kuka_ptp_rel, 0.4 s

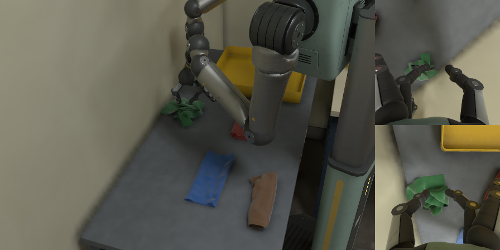R joints 85 12 -113 67 -65 4 -56, 596 -93 120, 1 0 -100, -92 -39 -1, 30, tips 0 -25 145, 23 102 130, 0 23 146, -23 100 132. L joints 3 -3 -12 119 -30 -111 -85, 479 130 179, 26 8 -96, 53 82 21, 31, tips 0 25 145, 23 -103 129, 0 -23 147, -23 -103 129. Torso joints 874. Base. Camera -328 1045 998, 53 -59 -61, -78 -62 -7

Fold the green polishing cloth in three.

R: PTP_REL {A1 1.08, A2 -0.19, A3 -0.97, A4 0.50, A5 0.33, A6 1.04, A7 0.75}
R: GRIP(30.5)
L: PTP_REL {A1 0.34, A2 -0.54, A3 0.37, A4 0.44, A5 0.15, A6 -0.89, A7 -0.72}
L: GRIP(31.1)
SET_torso({t1 -11.3})
